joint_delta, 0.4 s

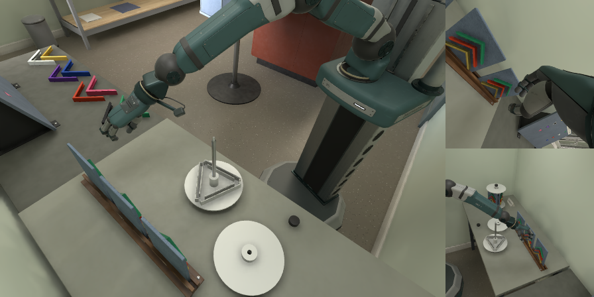R joints 12 57 64 7 -32, 834 -163 234, 25 -38 -89, 96 24 16, 28, tips 15 25 124, 21 69 125, 4 68 125. Torso joints 698. Base. Camera 838 381 706, -35 -56 -75, -86 51 3

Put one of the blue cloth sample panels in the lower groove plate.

R500559402541435499t500500500i500500500m500499500 B500500500
